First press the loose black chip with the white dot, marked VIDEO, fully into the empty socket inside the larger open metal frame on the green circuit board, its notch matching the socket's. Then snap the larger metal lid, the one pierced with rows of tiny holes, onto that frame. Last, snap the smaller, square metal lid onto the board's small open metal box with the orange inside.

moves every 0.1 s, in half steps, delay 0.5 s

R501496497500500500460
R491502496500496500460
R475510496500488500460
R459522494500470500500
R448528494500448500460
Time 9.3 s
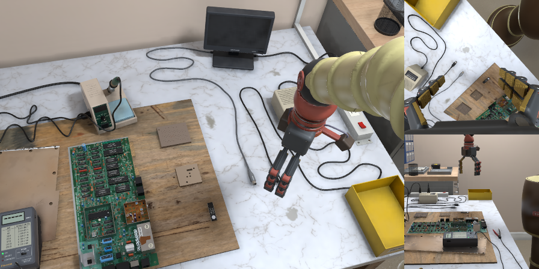C554 R558699371500600500450500413132e557560293

R444534491500428500460
R445536493501412502460
R448536494501404502460
R452536493501400502460
R455538494501400502460
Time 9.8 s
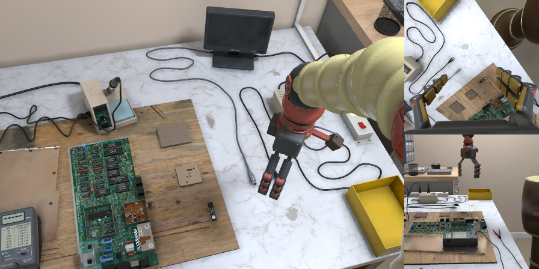C554 R552702371500600500463500407118e555561294

R456538496501400502460
R456540496501400502463
R459544494500400500500
R459552494500402500500
R457560493501402502500
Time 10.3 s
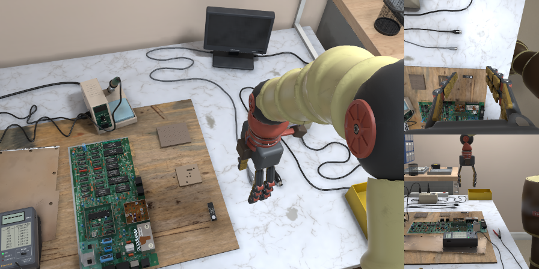C554 R539713369500600500543499410072e548565299

R459570494501422502500
R469574495501452502500
R481564495501478502500
R492544498
R498522497
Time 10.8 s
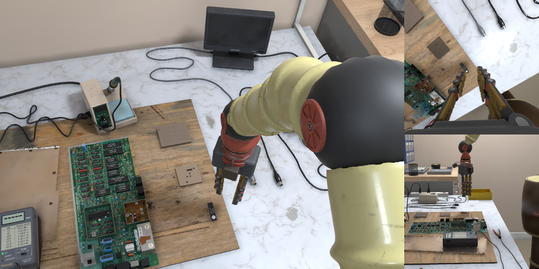C554 R527725369501600500597499477030e542572306

R500508496
hold
hold
hold
hold
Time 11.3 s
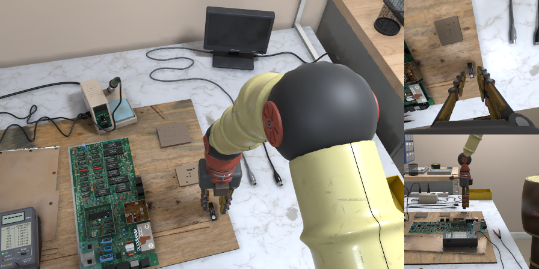C554 R521742368500600500600500508031e536583315

R502494499
R502492496
hold
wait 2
R498510504
R496522505
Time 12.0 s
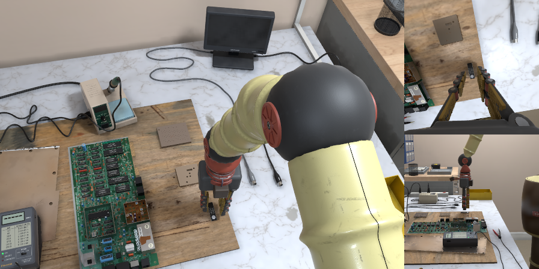C554 R521742368500600500600500508031e536583315

R498526504
R498522501
R501514497
R500510496
hold
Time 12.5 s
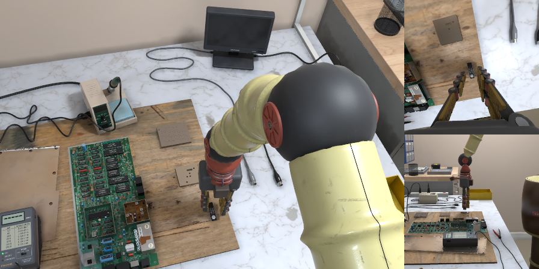C554 R521742368500600500600500508031e536584316

R501500497
hold
R501496497500498500480
R501496497
R501496497500500500500
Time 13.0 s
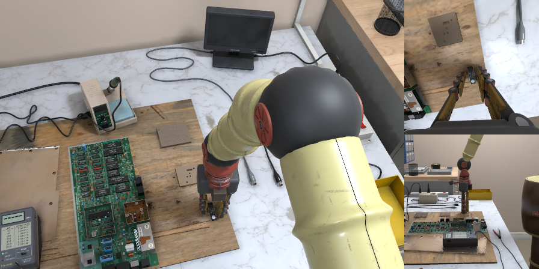C554 R521748369500600500600500508031e535588319

hold
hold
hold
hold
hold
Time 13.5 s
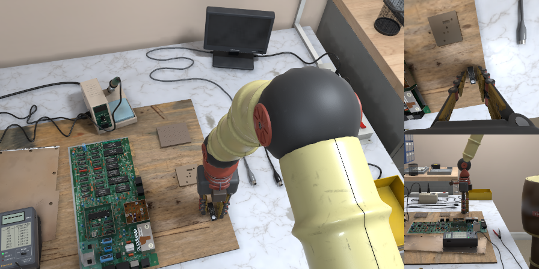C554 R521749369500600500600500509031e534588319

hold
R501496497500500500494
hold
hold
hold
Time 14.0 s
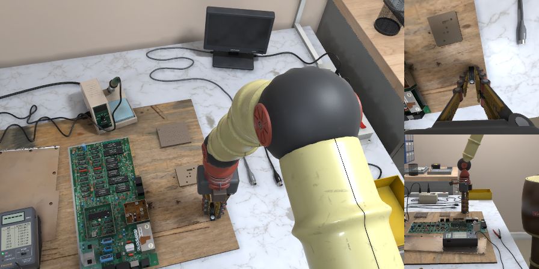C554 R521749369500600500600500508016e534588319

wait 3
R499480498
R497460499500502500500
R487438498500514500500
R474430495500532500500
R458440495500560500500
R448460494500582500500
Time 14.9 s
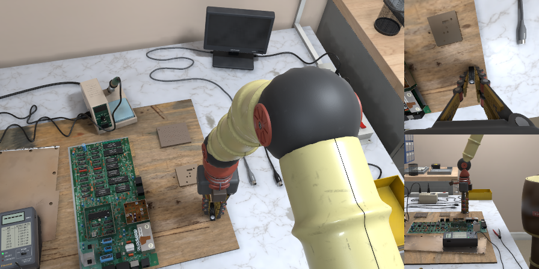C554 R521749369500600500600500508015e534588319

R443476494500594500500
R441482495500596500500
R441486495500596500500
R442488492501596502500
R440490493501596502500
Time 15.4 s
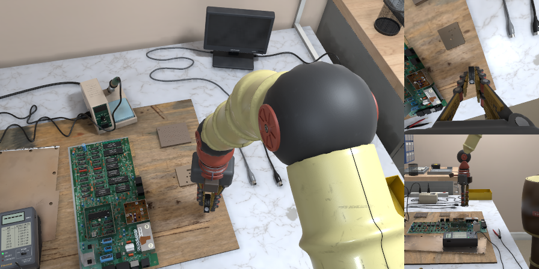C554 R516735369500600500599500485015e533580312

R440490493501596502500
R440494493501596502500
R442496492501598502500
R443496494498598501500
R443494494499596503500
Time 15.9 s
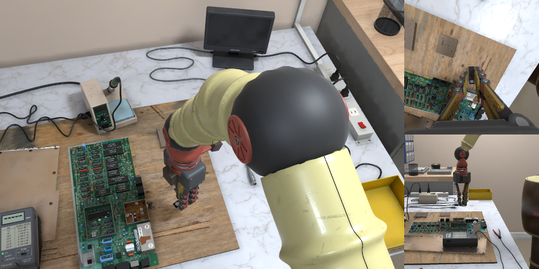C554 R500732367501600500555500416015e526579309

R445496493501596502500
R443496494501596502500
R445496493500598500500
R446498495500598500500
R448500494500596500500
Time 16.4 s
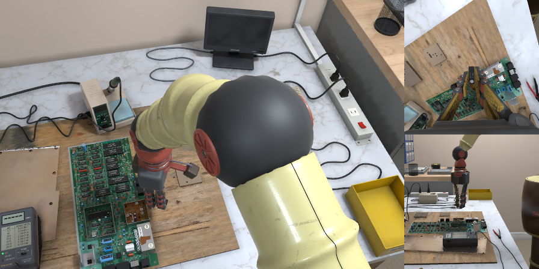C554 R485731366500600500472500404015e518581308

R448500494501596502500
R451500492501598502500
R454502492501598502500
R456502496501598502500
R456506496501598502500
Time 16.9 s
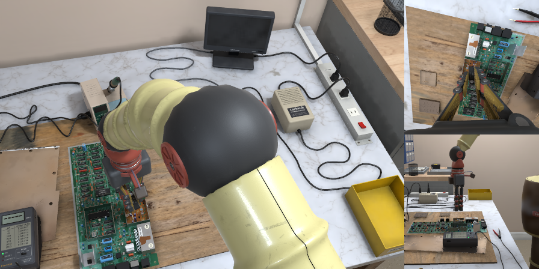C554 R470731365501600500409501459015e510584307

R462510494500596500500
R466512494500594500500
R474518495501584502500
R482522497503566501500
R493526495503542501500
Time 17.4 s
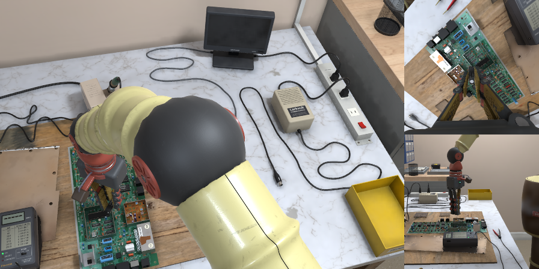C554 R458732364500600500410500543015e503588306

R496524498501520502500
R499514498500508500500
R501502497500502500500
R501496497
hold
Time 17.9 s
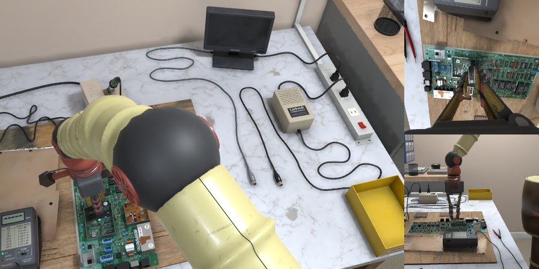C554 R450737364500600500465501594015e498593307

R501498497503500501500
R498504497511500503500
R496512493516500504500
R496514493514500504500
R500512496
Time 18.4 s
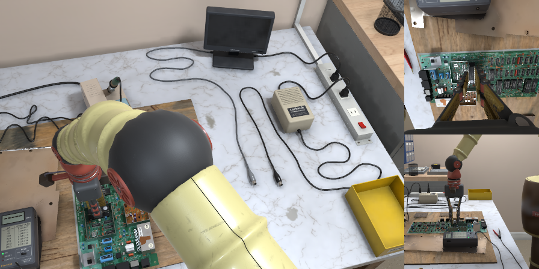C554 R449741363500600500474500597015e497596308

R500510500
R500510500
R500506500
R502502499
hold
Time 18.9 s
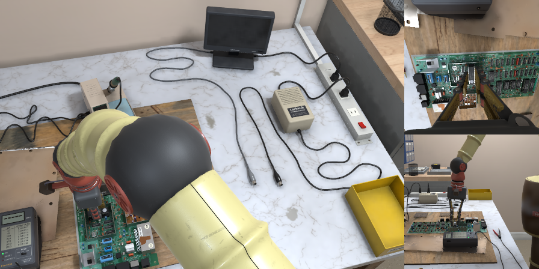C554 R448744363498600508474492596015e496595306

hold
hold
R501496497500500500510
hold
hold
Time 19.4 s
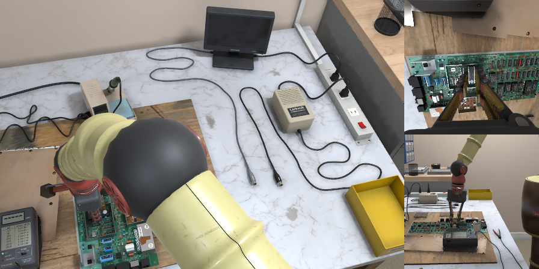C554 R448746363498600508474491596015e495597307

hold
hold
R500496500500500500492
hold
hold
hold
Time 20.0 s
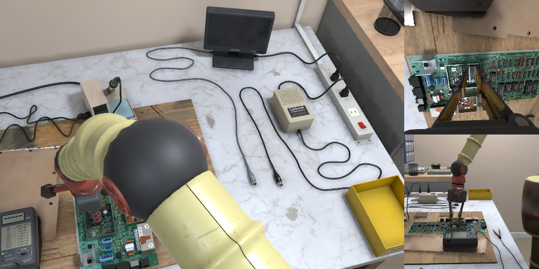C554 R448746363498600508474492596024e495597307

hold
hold
hold
hold
hold
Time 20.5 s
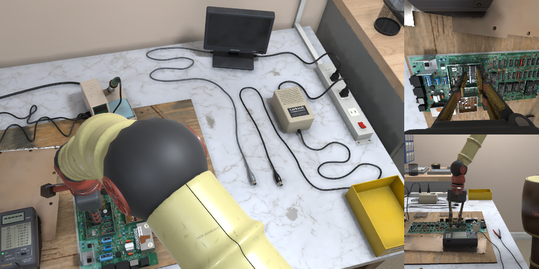C554 R448746363498600508474492596021e495597307

R502498496
hold
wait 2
R500494500492500498500
R499490503484500496483
R500490504486500496500
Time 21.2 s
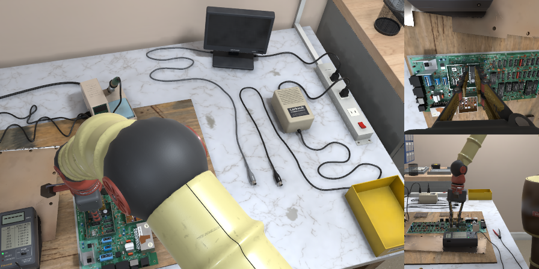C554 R448746363498600508474492596018e495597307

R501492502
hold
hold
hold
hold
hold
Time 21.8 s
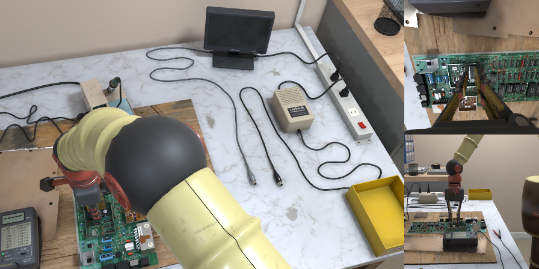C554 R448745364500600501474499597017e495599309

hold
R501500497
R502506499
R502510499
R502510499
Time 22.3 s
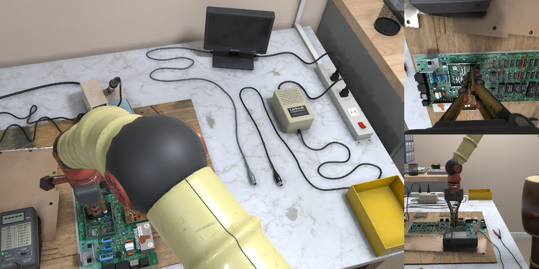C554 R448745364500600500474500597000e495599309

R501510497
R502514496
hold
R501512497
hold
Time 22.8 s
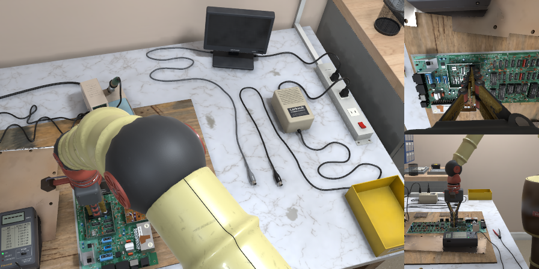C554 R448747364500600500474500597000e495600310

hold
R502494496
R504474500498500501540
R514446515498500501540
R528426537500500500540
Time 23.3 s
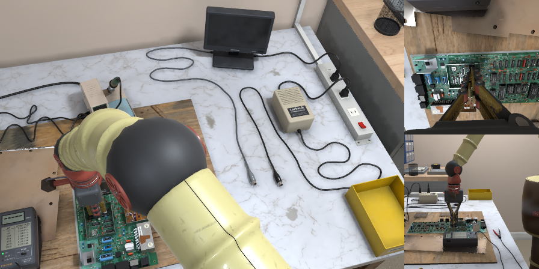C554 R448747364500600501474499597000e495601310

R553436564500500500540
R569458587500500500540
R576478602500500500540
R575486605499500498540
R576490602501500497540
